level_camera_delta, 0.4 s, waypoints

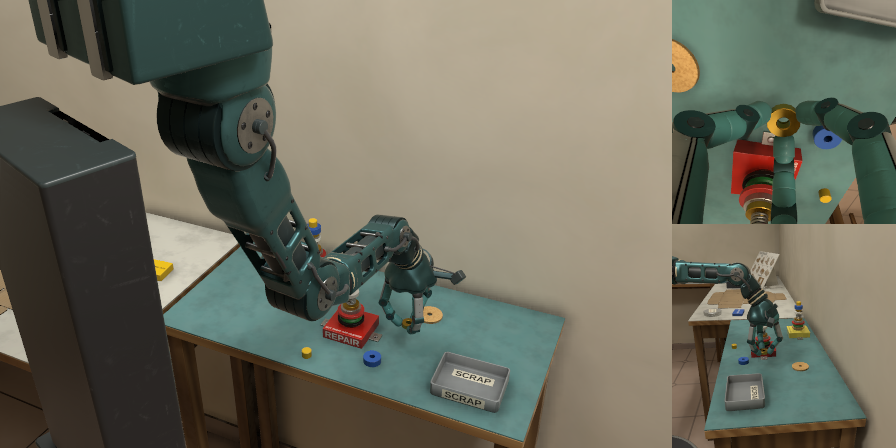R 128 879 1133, -1 100 -1, -70 -1 -71, 22, tips 0 -20 152, 17 10 152, -15 9 151. Base. Camera 949, -1 50 87, 100 2 0

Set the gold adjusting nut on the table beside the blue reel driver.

R509549495501508499485t500520490i477483484m521488487 B500500500
